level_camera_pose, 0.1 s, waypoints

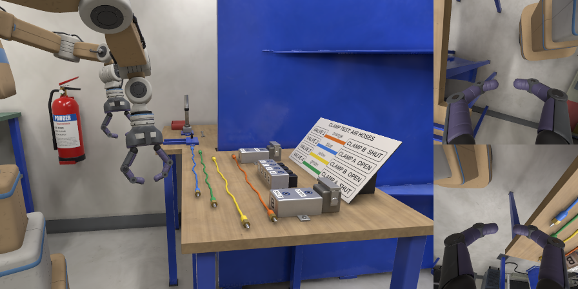R -175 269 676, 10 98 -18, 89 0 46, 23, tips 0 -20 130, 0 20 130. L -351 222 1010, 13 98 -16, -91 5 -41, 24, tips 0 21 130, 0 -20 131. Base. Camera 1063, 0 24 97, 100 1 0
R456567419510598482589500546023t500500500i500500500 L412556502513598484409505459024t500500500i500500500 B500500500

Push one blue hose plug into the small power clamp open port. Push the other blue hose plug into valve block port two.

R456567419510598482588500547023 L408561508503600496410501457023t500500501
